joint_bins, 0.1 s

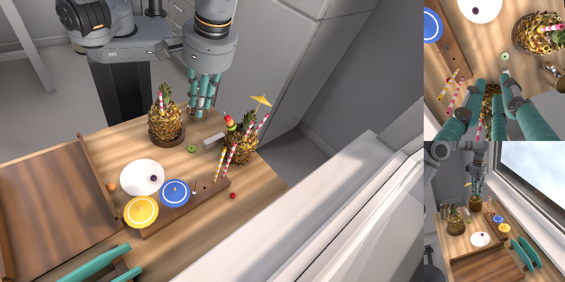R joints 27 -59 30 75 -24 94 -125, 522 154 269, -8 3 -100, -79 -61 4, 26. Torso joints 776. Base. Camera 899 -20 638, -55 34 -77, 36 92 15

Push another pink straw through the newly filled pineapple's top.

112 144 139 108 121 137 119 52 128 128 128 128
